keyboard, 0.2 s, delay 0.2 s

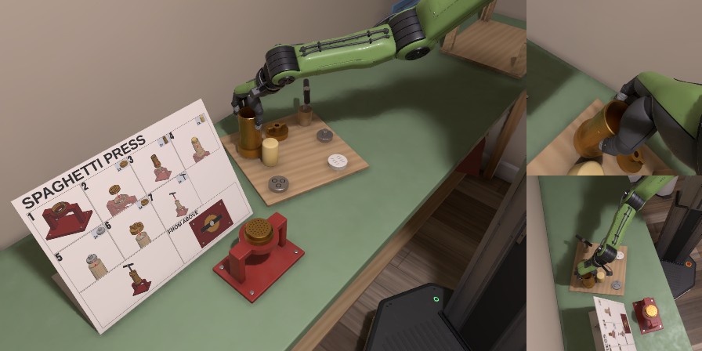R -41 673 927, 0 100 0, -67 0 74, 51, tips 15 14 124, 21 79 126, 3 79 126, -12 73 122. Base. Camera 796, 0 68 73, 100 1 0

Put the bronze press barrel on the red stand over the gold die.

> a1 r26 s43 q7 x15
